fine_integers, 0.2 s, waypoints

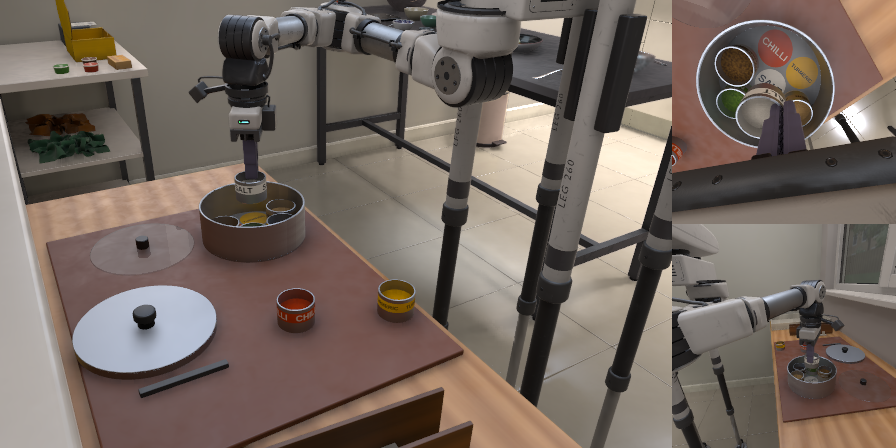R 595 -115 127, 0 -1 -100, -40 -92 1, 2. Base. Camera 857 804 534, -37 -80 -48, -91 41 1
59511,-11466,12714,30682,-6436,-7,237,0,0,0

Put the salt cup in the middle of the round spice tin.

59463,-11559,11548,30688,-6446,-5,42,0,0,0
